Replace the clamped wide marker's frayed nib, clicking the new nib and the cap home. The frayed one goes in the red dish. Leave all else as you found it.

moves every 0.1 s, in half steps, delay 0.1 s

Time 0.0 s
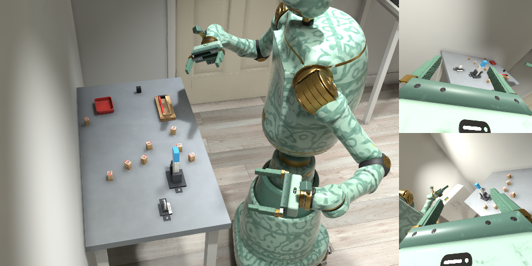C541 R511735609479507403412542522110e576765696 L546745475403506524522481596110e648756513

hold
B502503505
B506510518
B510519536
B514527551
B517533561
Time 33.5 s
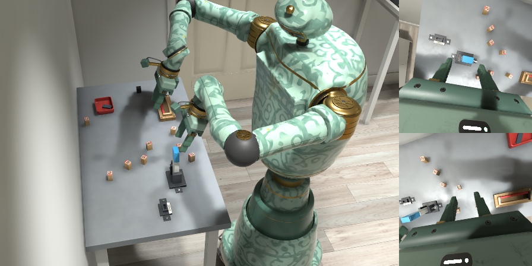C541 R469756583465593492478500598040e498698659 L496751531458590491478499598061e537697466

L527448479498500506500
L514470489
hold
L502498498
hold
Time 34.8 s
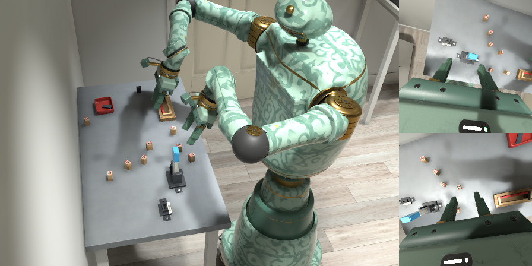C541 R469756583465593492478500598040e498698659 L499744528456589490478500598061e539692463

done
